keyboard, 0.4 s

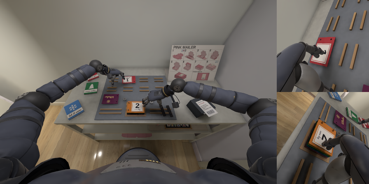R 93 540 308, -1 100 1, -100 -1 10, 96, tips 15 -9 124, 24 102 125, 6 102 125, -10 40 66, -22 39 60. L -161 525 514, 1 100 1, -70 1 -71, 96, tips 15 9 124, 24 -103 125, 6 -102 125, -10 -40 66, -21 -39 59. Base. Head 0 52. Camera 616, 0 79 61, 100 0 0

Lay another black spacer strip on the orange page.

R> d42 f1 s4 e39 x1 L> x1
